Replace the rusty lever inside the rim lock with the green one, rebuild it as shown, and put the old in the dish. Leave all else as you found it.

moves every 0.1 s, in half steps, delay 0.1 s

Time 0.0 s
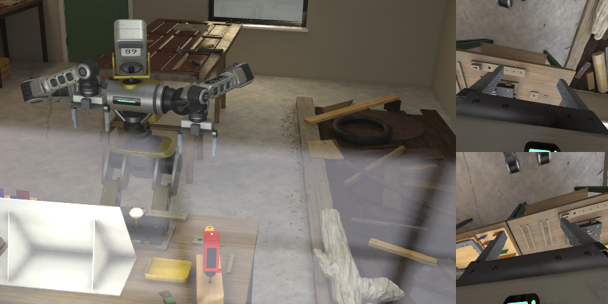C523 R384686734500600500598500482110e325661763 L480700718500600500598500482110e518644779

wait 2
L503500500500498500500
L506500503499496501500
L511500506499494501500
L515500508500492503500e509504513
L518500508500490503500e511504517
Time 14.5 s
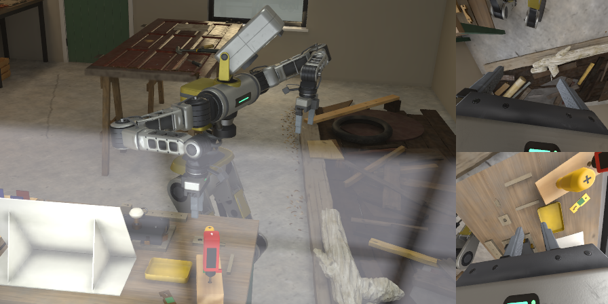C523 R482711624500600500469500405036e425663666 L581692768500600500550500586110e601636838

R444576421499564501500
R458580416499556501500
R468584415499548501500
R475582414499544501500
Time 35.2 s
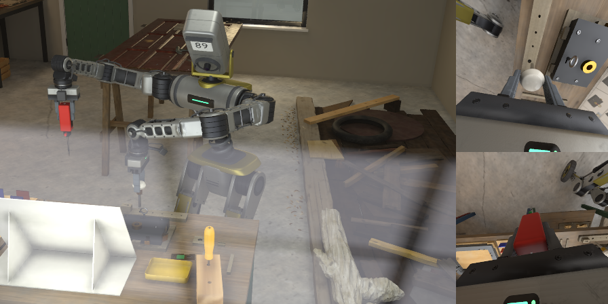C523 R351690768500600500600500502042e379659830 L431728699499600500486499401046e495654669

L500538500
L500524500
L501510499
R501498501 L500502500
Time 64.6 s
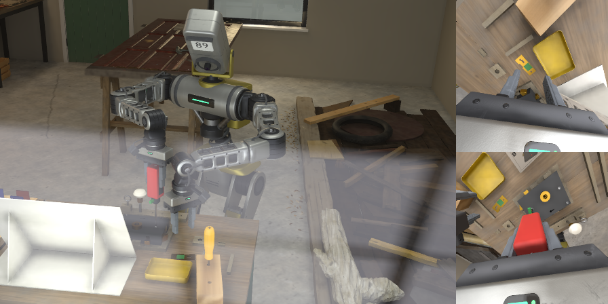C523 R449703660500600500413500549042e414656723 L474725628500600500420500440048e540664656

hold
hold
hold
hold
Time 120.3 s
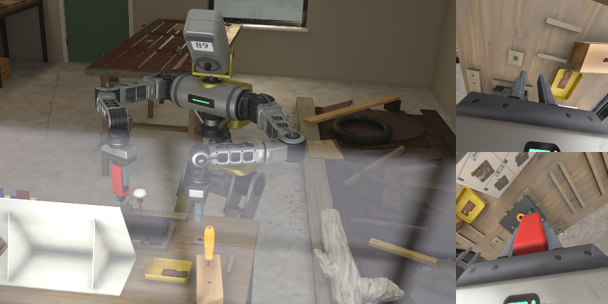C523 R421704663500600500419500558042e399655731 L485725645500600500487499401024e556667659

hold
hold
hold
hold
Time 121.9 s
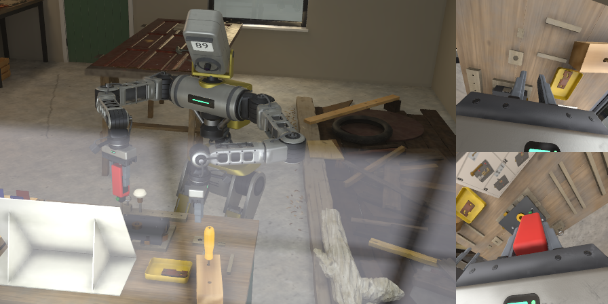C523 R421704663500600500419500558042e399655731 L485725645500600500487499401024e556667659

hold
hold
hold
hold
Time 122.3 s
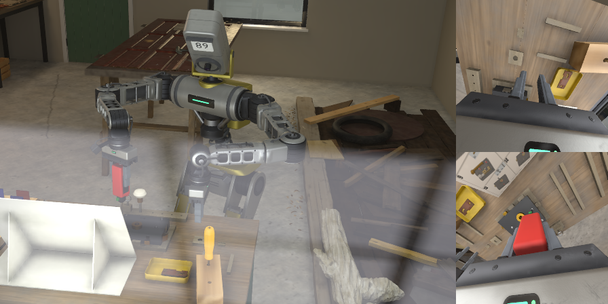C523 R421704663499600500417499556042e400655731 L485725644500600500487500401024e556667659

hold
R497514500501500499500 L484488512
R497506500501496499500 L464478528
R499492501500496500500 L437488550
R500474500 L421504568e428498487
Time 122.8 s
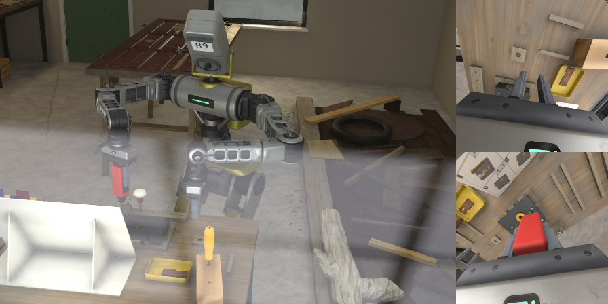C523 R421704663500600500417500555042e400655731 L482723647500600500487500401024e553667658

R499450501 L409510579
R494440511 L406510581
R469448540 L408514580
R439460570 L408512580
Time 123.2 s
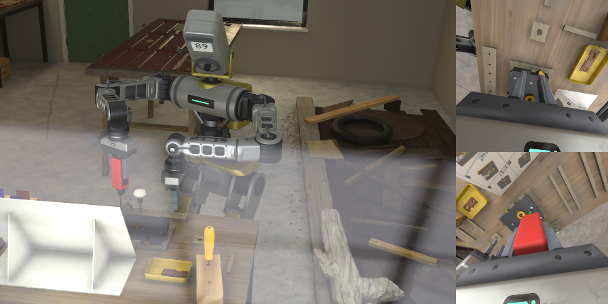C523 R420696663499600500416500555042e399651732 L463724663500600499487500401024e535668657

R424470589501502499500 L406510581501502501500
R423474593501504499500 L406512581e396506529
R423476593 L406512581
R423478593500502500500 L408510580
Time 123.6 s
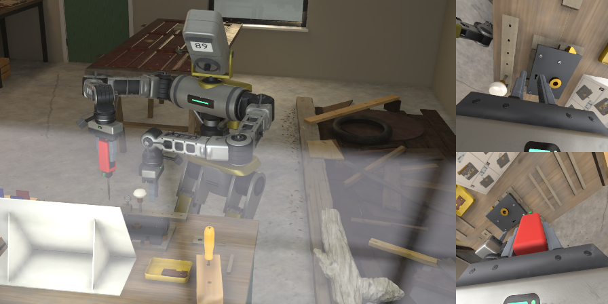C523 R406689680500600500417500556042e384649748 L443727681500600500486500401024e512670661

R423478596500504500500e453494596 L409512579
R423476593e462484600 L417514572
R424476592501502499500e471488598 L441522552
R432478585501502499500e480496587 L468528527
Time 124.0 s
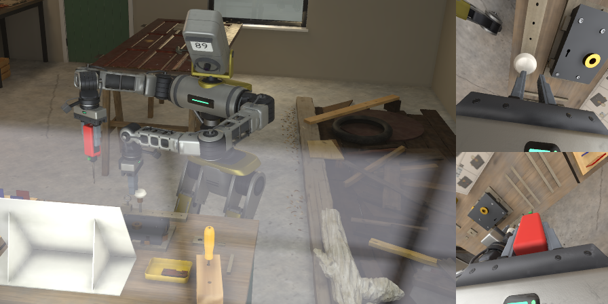C523 R389685700500600499418500558042e373647769 L424729697500600500486500401024e491672672

R447484566 L487522509
R464490544
R482492522
hold
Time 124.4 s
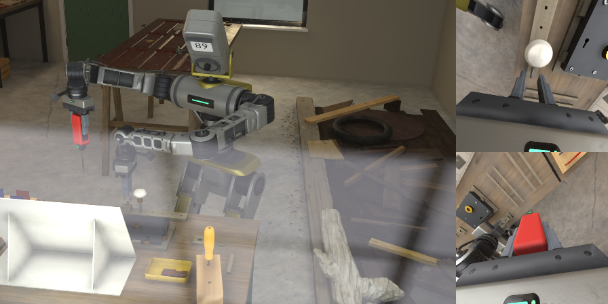C523 R377681715500600500419500558042e370648784 L419733701500600500486500401024e487674676

R500498500 L500500500
R500500500500502500500
hold
hold
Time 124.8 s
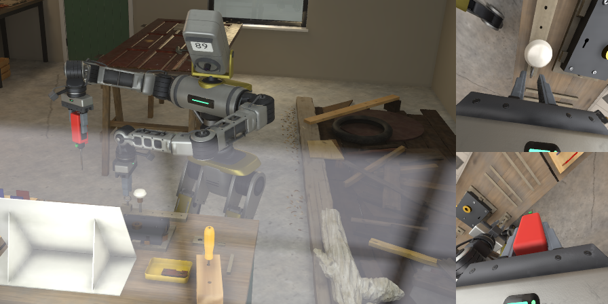C523 R377681716500600500419500559042e370648784 L419733701500600500486500401024e487674676

R501498499
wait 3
L501498501
hold
hold
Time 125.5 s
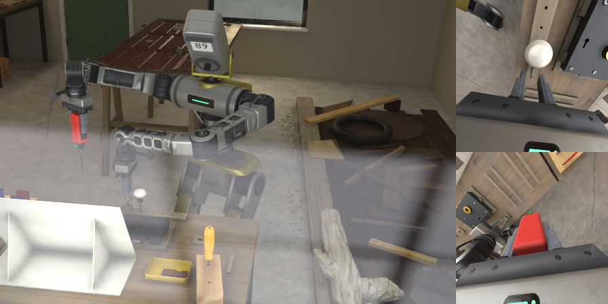C523 R377681716500600500419500559042e370648784 L419733701500600500486500401024e487674676

hold
L500522500
L501542501
L500548503
L500540500
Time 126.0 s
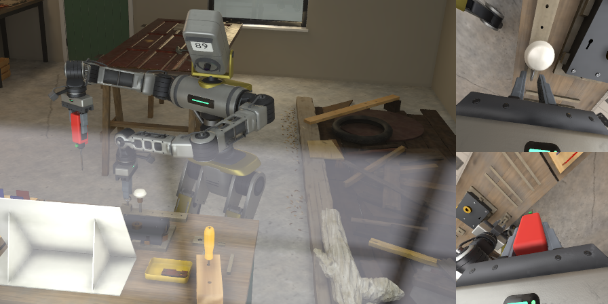C523 R377681716500600500419500559042e370648784 L419737701500600500486500401024e487676677

L500524500
hold
hold
hold
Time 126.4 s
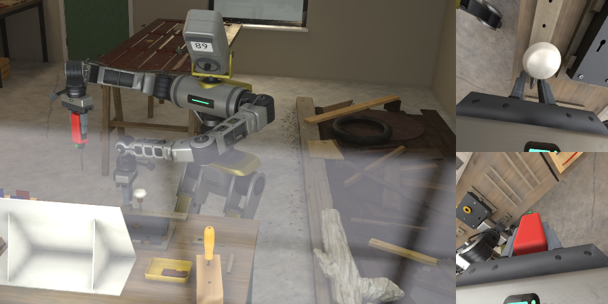C523 R377681716500600500419500559042e370648784 L419743702500600500486500401024e487679678

L500500500500500500476
hold
hold
hold
R499498501 L500488503
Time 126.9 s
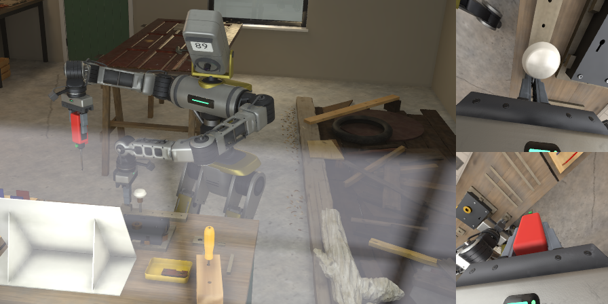C523 R377681716500600500419500559042e370648784 L419743701500600500486500401006e487679678

L500466503
L500444503e496466493
L500432503
L504440480
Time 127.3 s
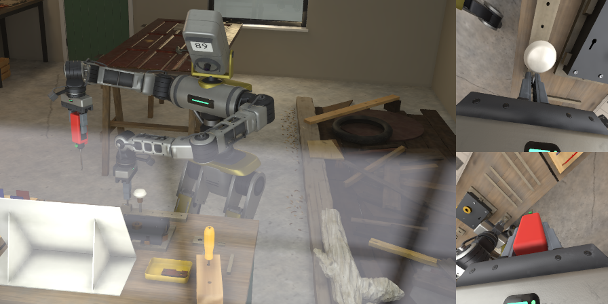C523 R376681716500600500419500559042e370648784 L419736701500600500486500401006e487675677

L511460441
R501498499 L532478413
L554490409
L570498416499500499500
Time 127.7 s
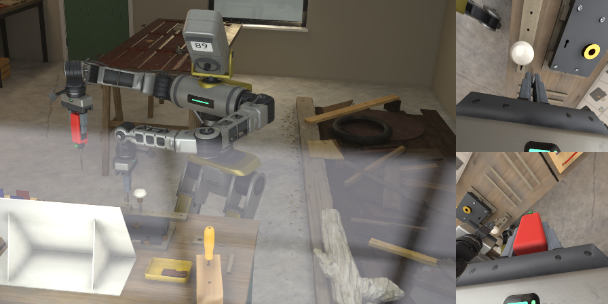C523 R376681716500600500419500559042e370648785 L422727691500600500486500401006e492671671

L573502429e574494459
L557512450
L531524474
L510526493
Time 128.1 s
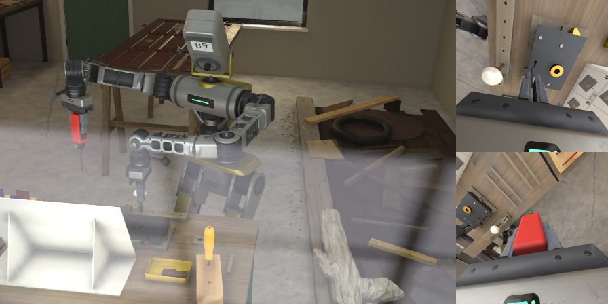C523 R377681716500600500419500559042e370647784 L436727676500600500486500401006e507670663

R500498500
hold
hold
L500500500
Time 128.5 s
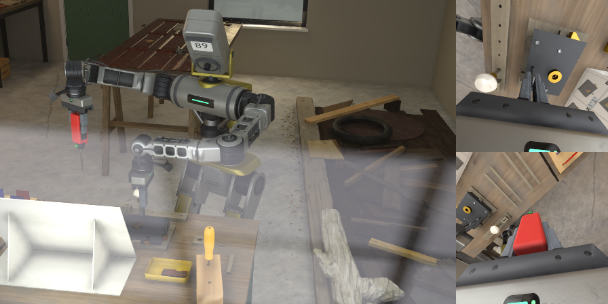C523 R377681716500600500419500559042e370647784 L437731675500600500486500401006e508672663

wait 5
L503502500
L503504500
L501508499
L500508500
L500508500
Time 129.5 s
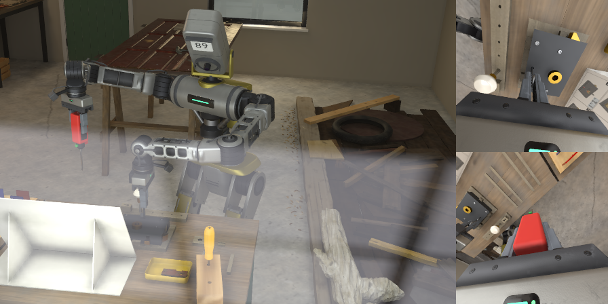C523 R377681716500600500419500559042e370647784 L438732675500600500486500401006e509672662

L500506500
L500506500
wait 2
L500496500
R499498501 L500490500
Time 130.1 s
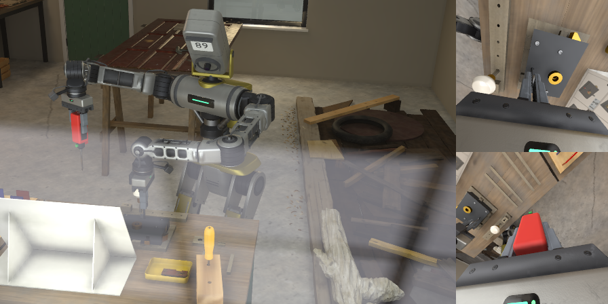C523 R377681716500600500419500559042e370647784 L438733675500600500486500401005e509673663

L500490500
R501496499
R501498499
hold
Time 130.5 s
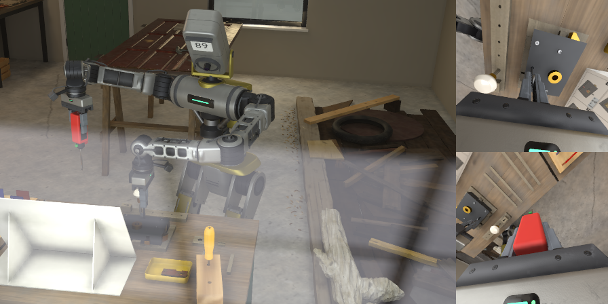C523 R377681716500600500419500559042e370648784 L438731675500600500486500401005e509672662

hold
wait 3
L501502499
L501504499
L501508501
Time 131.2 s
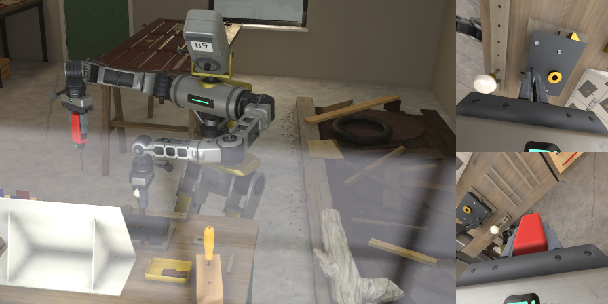C523 R377681716500600500419500559042e370648784 L438731675500600500486500401005e509672662

L501508501
L500508500
hold
hold
hold
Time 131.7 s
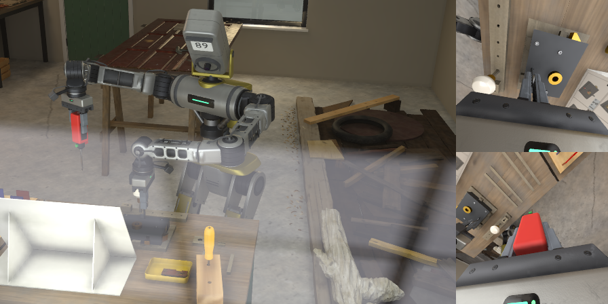C523 R377681716500600500419500559042e370648784 L438733675500600500486500401005e509673663

L499496501
L499490501
L500488500
hold
hold
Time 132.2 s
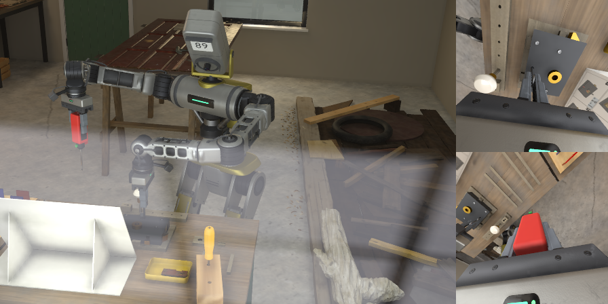C523 R377681716500600500419500559042e370648784 L438731675500600500486500401005e509672662

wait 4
L500502500501500501500
L500504500
L501506499
L501508499
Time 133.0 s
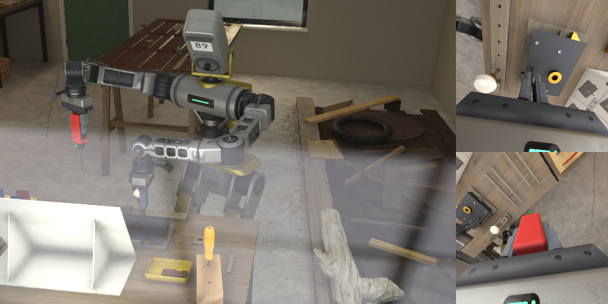C523 R377681716500600500419500559042e370648784 L438731675500600501486500401005e509673662

L500508500
L500506500
L500504500
hold
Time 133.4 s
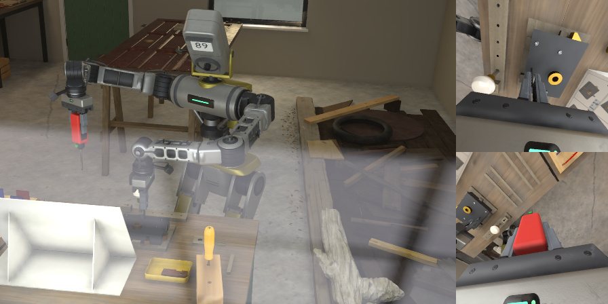C523 R377681716500600500419500559042e370648784 L438733675500600500486500401005e509673662

hold
hold
L500516500
L500532500
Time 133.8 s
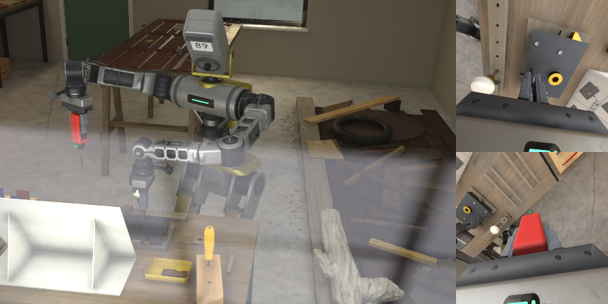C523 R377681716500600500419500559042e370648784 L438733674500600500486500401005e509674662

L501534501
L500524500
L500512500
hold
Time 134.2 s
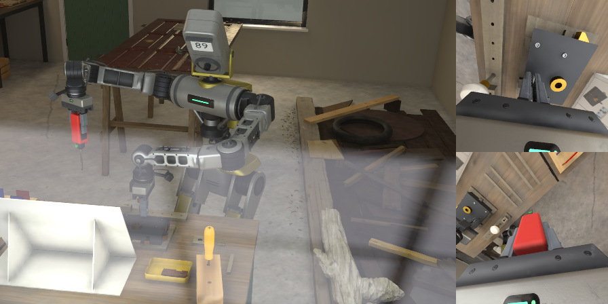C523 R377681716500600500419500559042e370648784 L438740674500600501486500401006e509677663

hold
L500502500500502500540
L500502500500502500540
L500500500500500500540
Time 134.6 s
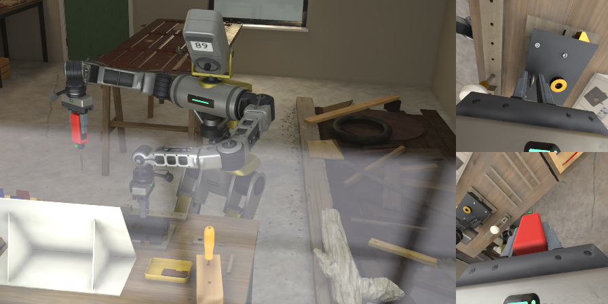C523 R377681716500600500419500559042e370648784 L438740674500600500485500401035e509677663

L500498500500500500520
hold
hold
L500484500
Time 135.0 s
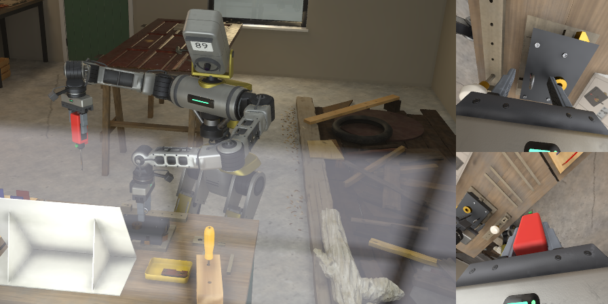C523 R377681716500600500419500559042e370648784 L438740674500600500485500401066e509677663

L500458500e497472494
L495442518
L488438546
L479452577
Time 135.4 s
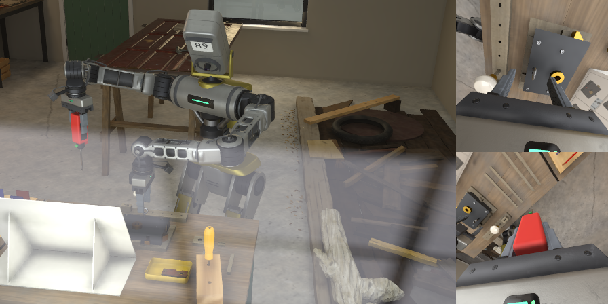C523 R377681716500600500419500559042e370648784 L437731677500600500485500401066e508673663

L472474597499498499500
L474490595
L480494573
L488498543
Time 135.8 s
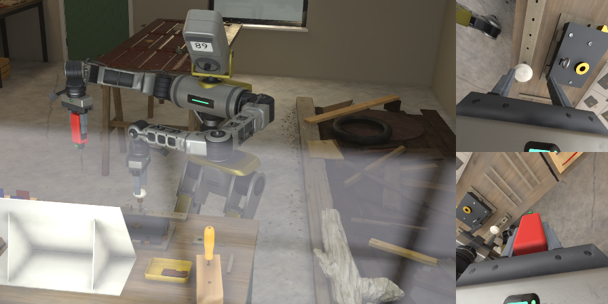C523 R377681716500600500419500559042e370648784 L432725696500600499486500401066e499670667

L495500518
hold
hold
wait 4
L500522500
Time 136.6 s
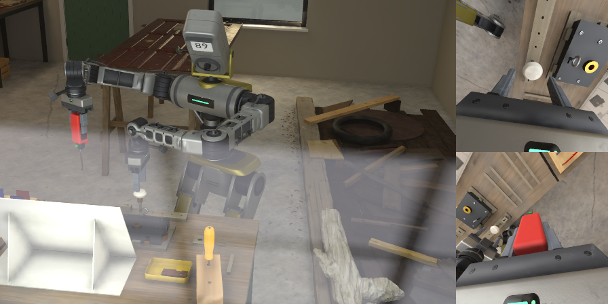C523 R377681716500600500419500559042e370648784 L431725700500600500486500401066e496671669

L500542500
L500548500
L500542500
L500524500
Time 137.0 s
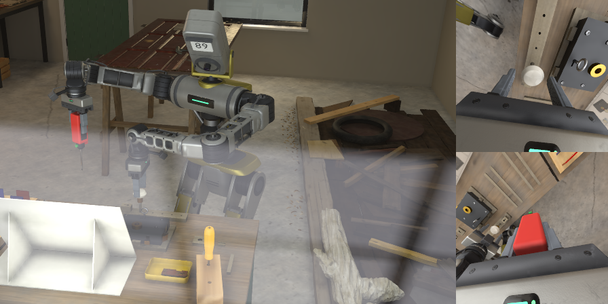C523 R377681716500600500419500559042e370648784 L431732700500600500486500401066e496674669

L500508500
Le497492500
L500500500
hold
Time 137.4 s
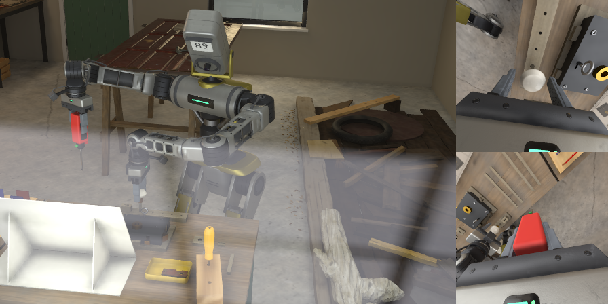C523 R377681716500600500419500559042e370648784 L431736700500600500486500401066e496676670

L500500500500500500475
hold
hold
hold
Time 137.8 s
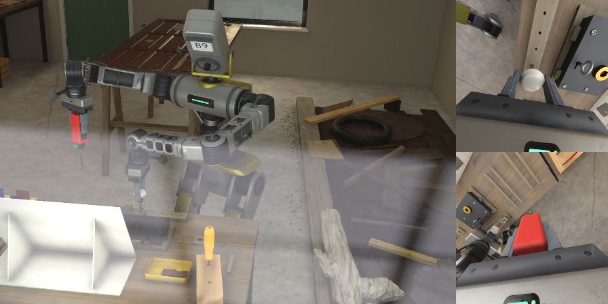C523 R377681716500600500419500559042e370648784 L431736700500600500486500401046e496675670

L500496500
L500474500
L500450500
L499430496
L498422483501500501500
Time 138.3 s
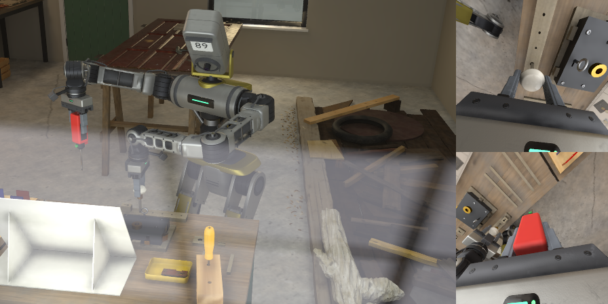C523 R377681716500600500419500559042e370648784 L431730700500600500486500401046e496673669

L492440445
L488464408
L491482388
L500492385
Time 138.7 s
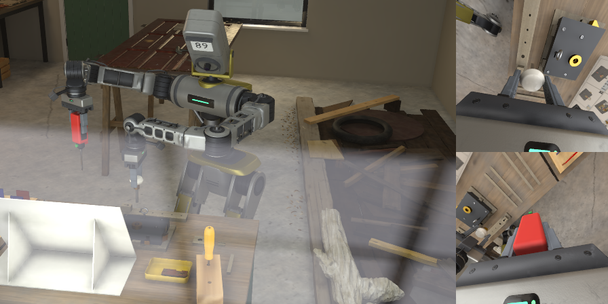C523 R377681716500600500419500559042e370648784 L429718689500600501486500401046e498667667

L515500390e526490484
L525506400e533490483
L524514429e522502488
L516520461
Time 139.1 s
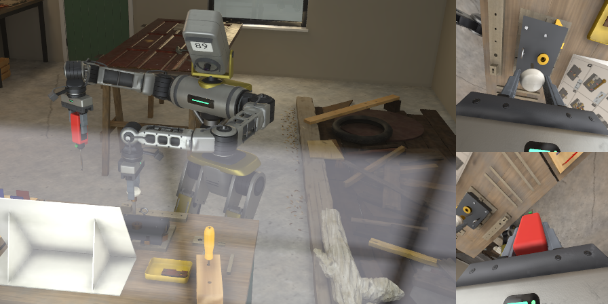C523 R377681716500600500419500559042e370648784 L431718665500600501486501401046e504665664

L506516486
L502506496499502499500
hold
L500498500500500500500
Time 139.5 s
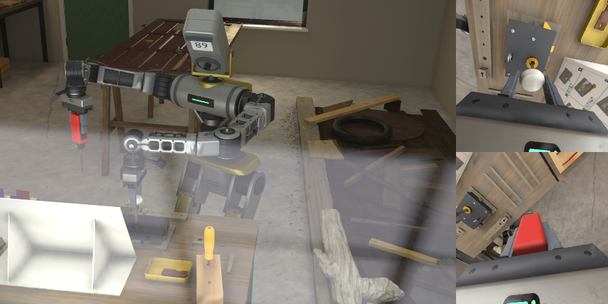C523 R377681716500600500419500559042e370647785 L433721660500600500485500401046e505666663

hold
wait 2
L501500501
L503504503
L503508500500498500500
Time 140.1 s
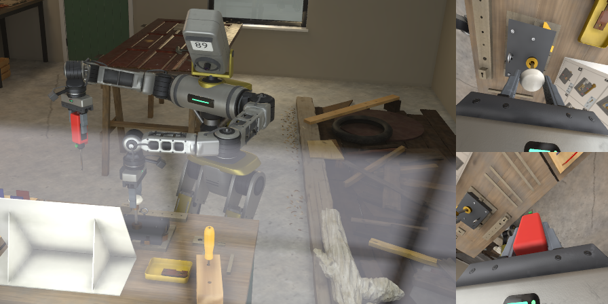C523 R377681716500600500419500559042e370647785 L433721660500600500485500401046e505666663

L503508500
L500508500
L500510500
L500510500
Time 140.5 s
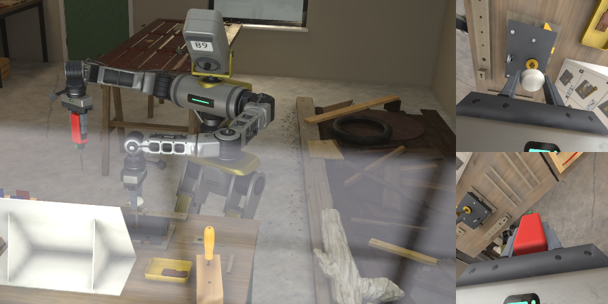C523 R377681716500600500419500559042e370647785 L434723660500600500486500401046e506667663

L500510500
L500508500
L500510500
L500510500
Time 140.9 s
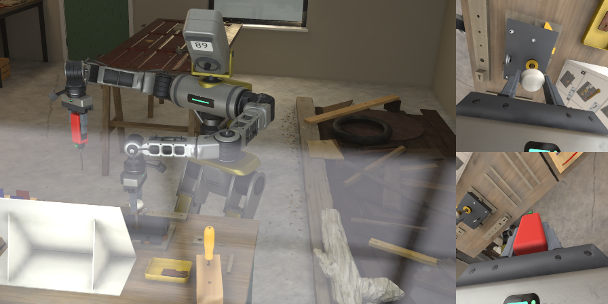C523 R377681716500600500419500559042e370647785 L434725660500600500486500401046e506669663

L501510501
L501508501
L500508500
L500510500
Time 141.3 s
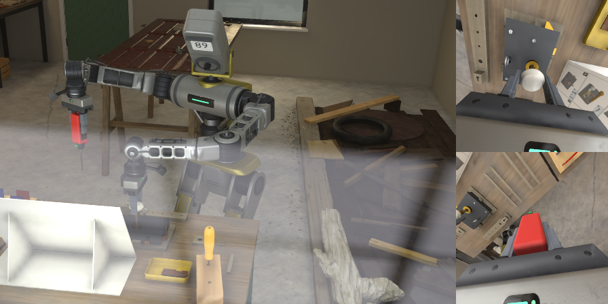C523 R377681716500600500419500559042e370647785 L434727660500600500486500401046e506670663

L500510500
L500510500
L500510500
L500510500
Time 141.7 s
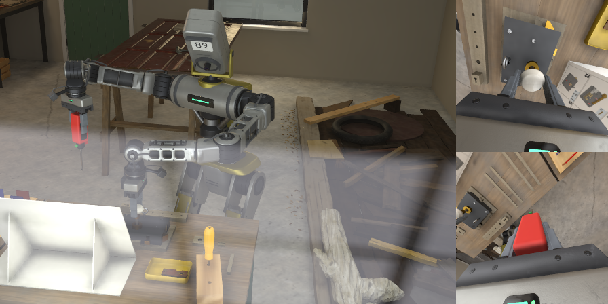C523 R377681716500600500419500559042e370647785 L434730660500600500486500401046e506671664

L500508500
L500508500
L500510500
L500508500
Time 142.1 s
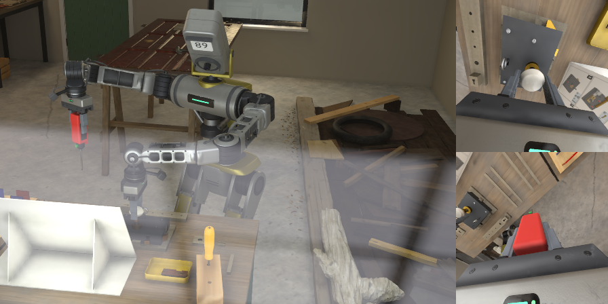C523 R377681716500600500419500559042e370647785 L434732660500600500486500401046e505672664

hold
hold
L501500501500500500520
hold
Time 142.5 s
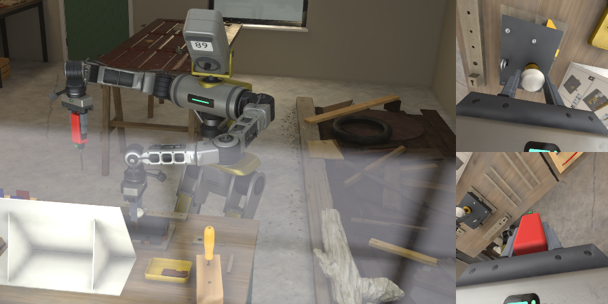C523 R377681716500600500419500559042e370647785 L433733660500600500486500401046e505673664

hold
hold
L500488500
L500468500
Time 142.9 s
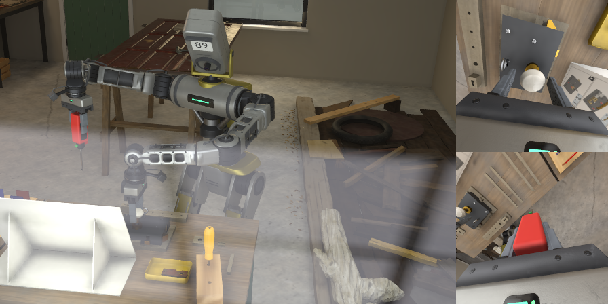C523 R377681716500600500419500559042e370647785 L434733660500600500486500401066e505673664

L500444500
L500428500e503460494
L500430500
L500444500
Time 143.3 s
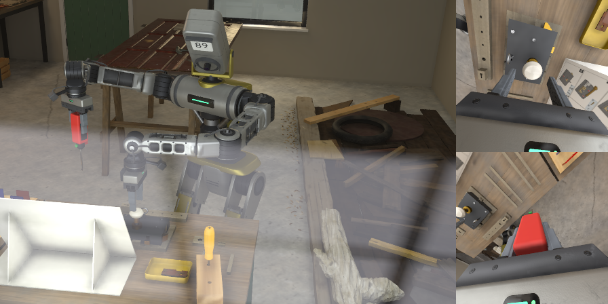C523 R377681716500600500419500559042e370647784 L434720660500600500486500401066e506667663

L500466500
L500486500
hold
hold
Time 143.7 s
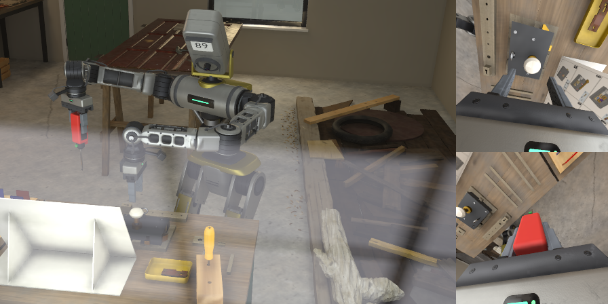C523 R377681716500600500419500559042e370648784 L434714660500600500486500401066e506663663

hold
B500500503
B500500509
B500500516
B500500523
R501496499 L503500500 B500500530
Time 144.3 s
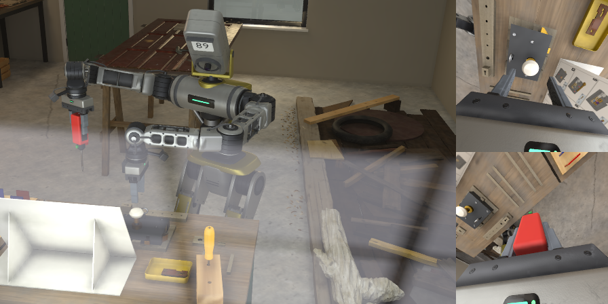C523 R378681713500600500418500557042e370648781 L436714658500600500489500401066e508663663

B500500536
B500500542
R501498499 L501500499 B500500548
B500500554
